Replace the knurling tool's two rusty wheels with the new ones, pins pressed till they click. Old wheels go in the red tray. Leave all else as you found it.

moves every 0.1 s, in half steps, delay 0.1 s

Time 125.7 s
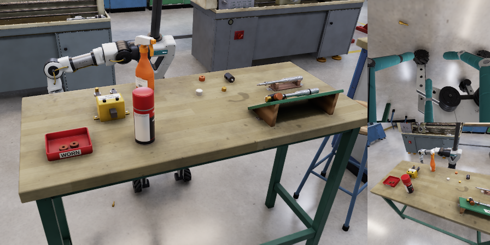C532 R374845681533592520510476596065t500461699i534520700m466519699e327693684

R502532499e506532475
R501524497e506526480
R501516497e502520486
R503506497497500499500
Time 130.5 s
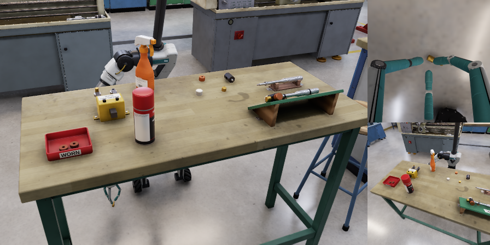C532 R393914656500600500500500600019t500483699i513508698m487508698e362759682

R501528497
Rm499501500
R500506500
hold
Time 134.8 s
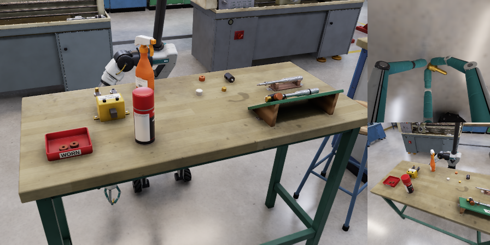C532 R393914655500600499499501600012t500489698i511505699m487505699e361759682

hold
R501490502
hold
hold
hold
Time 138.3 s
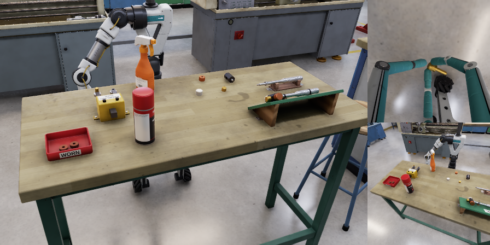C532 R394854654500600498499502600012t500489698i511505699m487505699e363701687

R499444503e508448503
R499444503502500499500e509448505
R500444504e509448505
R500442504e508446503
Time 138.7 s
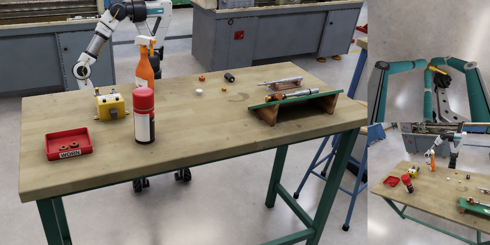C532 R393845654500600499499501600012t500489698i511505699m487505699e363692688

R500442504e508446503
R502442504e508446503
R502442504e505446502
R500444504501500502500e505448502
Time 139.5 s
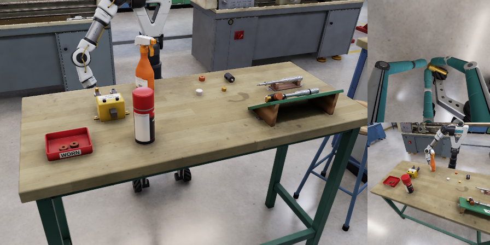C532 R393827655500600500499500600012t500489698i511505699m487505699e365674689

R499446503e505450502
R501444502e505448502
R501444502e507448501
R502448504e510450502
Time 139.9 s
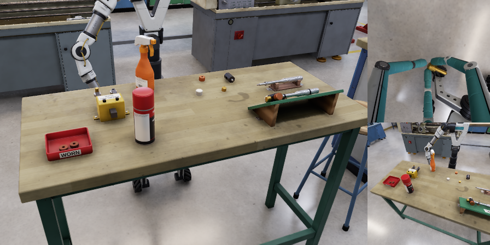C532 R393819655500600500499500600012t500489698i511505699m487505699e365665690

R502454504e514454502
R502462504e512464501
R501470502e507472501
R499478503e503482501
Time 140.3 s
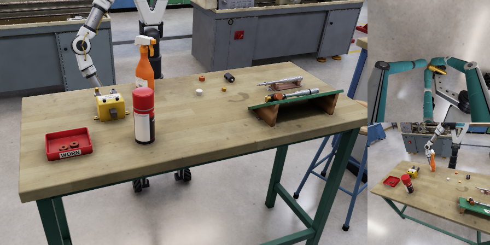C532 R393812655500600500499500600012t500489698i511505699m487505699e367658690

hold
hold
hold
hold
R497470499497500499500
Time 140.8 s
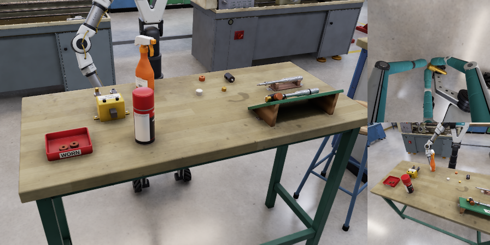C532 R393811655500600500499500600012t500489698i511505699m487505699e367657691

R494444496495498498500
R487414495489496496500
R487398495486494493500
R485386496481494493500
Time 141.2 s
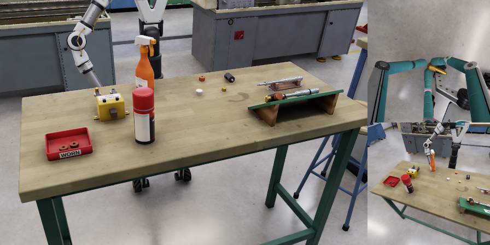C532 R392804654501600497498503600012t500489698i511505699m487505699e359652691

R488380492481494493500
R488378492480496494500
R490378492479496492500
R490380492479494492500
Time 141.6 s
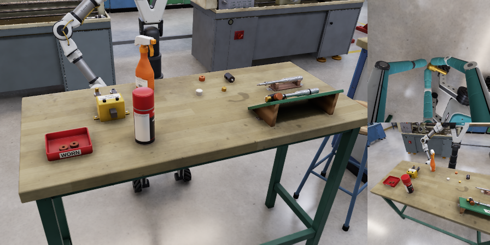C532 R389782652505599485495515599012t500489698i511505699m487505699e340636696

R491380491477494493500
R493380490477494493500
R493380490477494493500
R494380487477494493500
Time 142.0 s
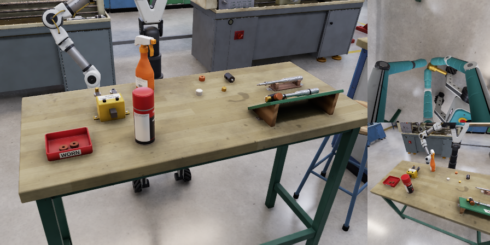C532 R388762649509596472492528596012t500489698i511505699m487505699e329622701

R496380486477494493500
R498382486477494493500
R499382487474494492500
R500382485474496492500
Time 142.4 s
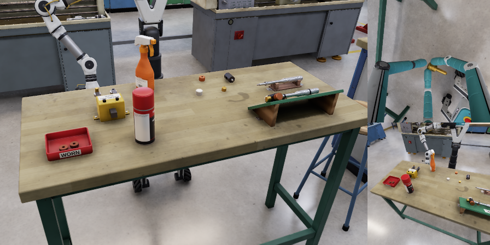C532 R387742645514591460491541591012t500489698i511505699m487505699e323608703

R501382484474496492500
R504384480475496494500
R506384480475494494500
R508384479473494495500
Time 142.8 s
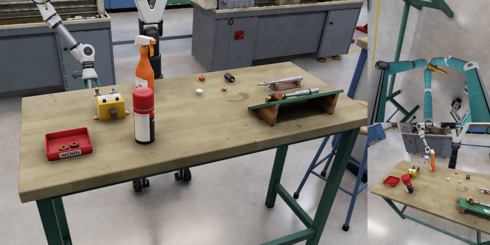C532 R387722642518583448490555583012t500489698i511505699m487505699e320593705

R509384476473494495500
R512386474472496493500
R513388472472496493500
R517388470472496493500
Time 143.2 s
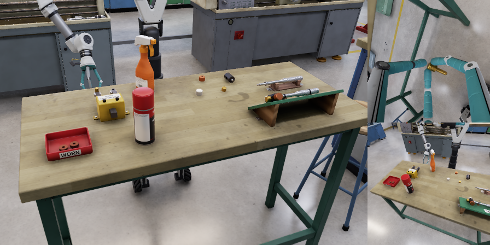C532 R389702636522574436490567574012t500489698i511505699m487505699e319579706

R518390467473496495500
R524390465472496495500
R526392462472496495500
R529396458471496494500
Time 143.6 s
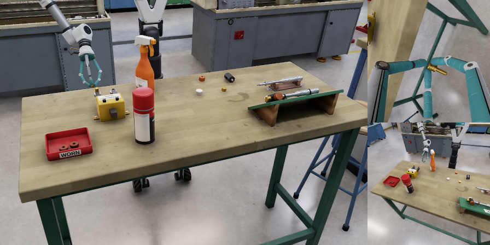C532 R392683630526562426491578562012t500489698i511505699m487505699e320570707

R532398455471496494500
R537404450472498495500
R543406445472498495500
R549414440472498495500
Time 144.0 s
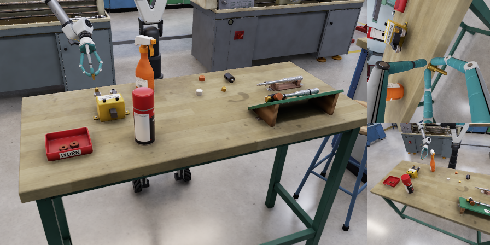C532 R397666621529548417492587548012t500489698i511505699m487505699e320567709

R554420436469498494500
R558430429469498494500
R562440425469498494500
R569454420470498496500
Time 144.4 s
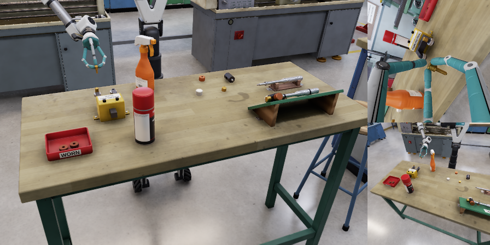C532 R406652609531533411494594533012t500489698i511505699m487505699e319577706

R573466418472498495500
R573480420472500495500
R571490425473500495500
R560500439477500497500
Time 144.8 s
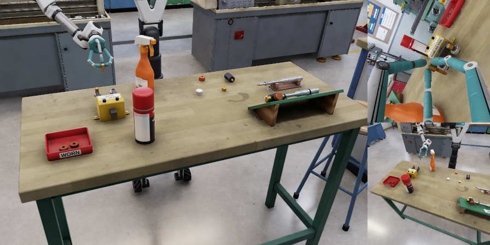C532 R418646595533517407496599516012t500489698i511505699m487505699e323600699

R547502454481500498500
R530502473
hold
hold
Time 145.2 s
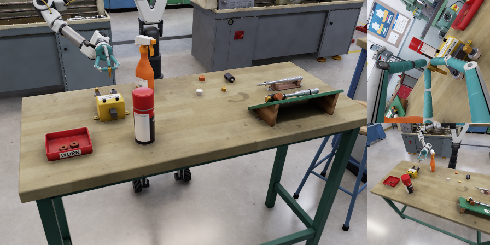C532 R425646587533507406498600507012t500489698i511505699m487505699e328612696

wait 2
R502498504
hold
R503498505
hold
R503498505
hold
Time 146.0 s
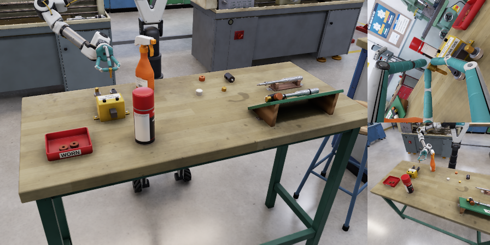C532 R425646587533507406498600507012t500489698i511505699m487505699e328612696

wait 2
R506500493e502498495
R510504482e508508490
R512508473497500499500e514518487
R513514470
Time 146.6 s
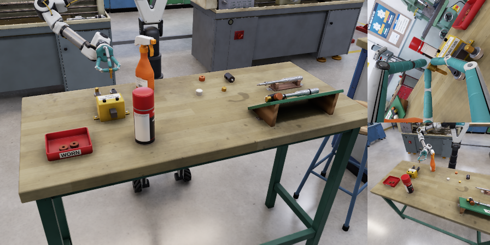C532 R426647585533507406498600507012t500489698i511505699m487505699e329614694

R512520473497500499500
R512524477497500499500
R508526483
R507526490497500499500
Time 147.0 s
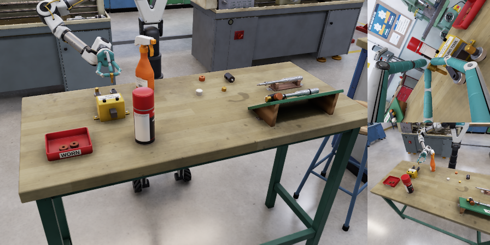C532 R427651580533505406499600505012t500489698i511505699m487505699e332619692

hold
hold
hold
hold
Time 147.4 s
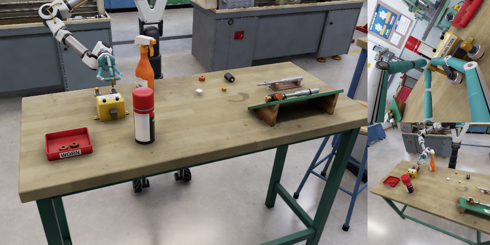C532 R428654579533504406499600504012t500489698i511505699m487505699e333621692

R501498502
hold
R503500501
R502502499
R502506499
R503506501
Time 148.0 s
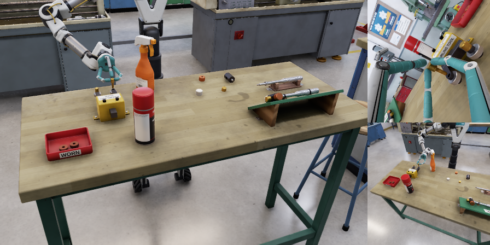C532 R428655578533504406499600504012t500489698i511505699m487505699e333622692

hold
hold
R502498504
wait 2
R502498504
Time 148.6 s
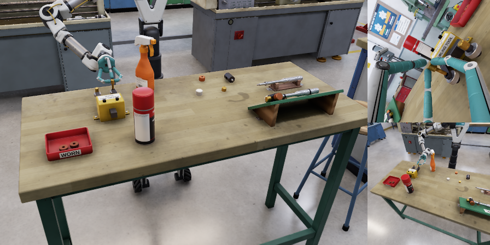C532 R428656578533504406499600504012t500489698i511505699m487505699e334622692

R502500504
R503502503
R503504503
R503506503
R502508504
